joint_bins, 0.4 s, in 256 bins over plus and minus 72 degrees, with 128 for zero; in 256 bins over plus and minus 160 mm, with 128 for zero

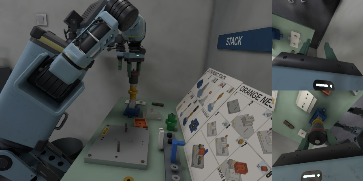R joints 168 4 -118 90 -39 74 131, 441 23 228, 0 0 -100, -90 -43 0, 53. L joints -3 118 48 109 117 -93 22, 439 367 215, -1 0 -100, 27 96 -1, 48. Torso joints 370. Base. Camera 151 -919 393, 30 92 -25, 95 -30 5

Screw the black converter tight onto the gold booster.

127 129 130 128 126 129 146 150 128 128 128 128 128 128 128 111 128 128 128 128
